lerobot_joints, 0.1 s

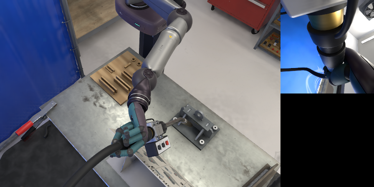R joints -71 85 -94 51 -15 -12 19, 722 550 478, 100 -9 1, 9 99 7, 0, tips 13 46 119, 18 53 124, 5 51 122, -10 43 56, -22 42 51. Torso joints 805. Base. Camera 848 745 1072, -42 -37 -83, -70 72 3
{"j1.pos": -70.9, "j2.pos": 85.3, "j3.pos": -94.4, "j4.pos": 50.5, "j5.pos": -15.4, "j6.pos": -11.9, "j7.pos": 18.5, "grip.pos": 0, "thumb_x.pos": 13.1, "thumb_y.pos": 45.7, "thumb_z.pos": 119.4, "index_x.pos": 17.5, "index_y.pos": 53.2, "index_z.pos": 123.9, "middle_x.pos": 4.7, "middle_y.pos": 51.2, "middle_z.pos": 121.6, "ring_x.pos": -10.0, "ring_y.pos": 43.4, "ring_z.pos": 55.6, "little_x.pos": -21.6, "little_y.pos": 41.6, "little_z.pos": 50.7, "t1.pos": 805.2, "forward.pos": 0.0, "left.pos": 0.0, "turn_left.pos": 0.0}

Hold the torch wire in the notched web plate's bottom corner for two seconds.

{"j1.pos": -73.2, "j2.pos": 90.5, "j3.pos": -99.9, "j4.pos": 54.5, "j5.pos": -8.0, "j6.pos": -13.5, "j7.pos": 18.5, "grip.pos": 0, "thumb_x.pos": 18.4, "thumb_y.pos": 65.7, "thumb_z.pos": 109.6, "index_x.pos": 19.5, "index_y.pos": 37.1, "index_z.pos": 116.9, "middle_x.pos": 4.8, "middle_y.pos": 44.9, "middle_z.pos": 117.1, "ring_x.pos": -10.1, "ring_y.pos": 43.7, "ring_z.pos": 55.3, "little_x.pos": -21.2, "little_y.pos": 41.6, "little_z.pos": 50.7, "t1.pos": 804.4, "forward.pos": -0.2, "left.pos": 0.0, "turn_left.pos": 0.0}
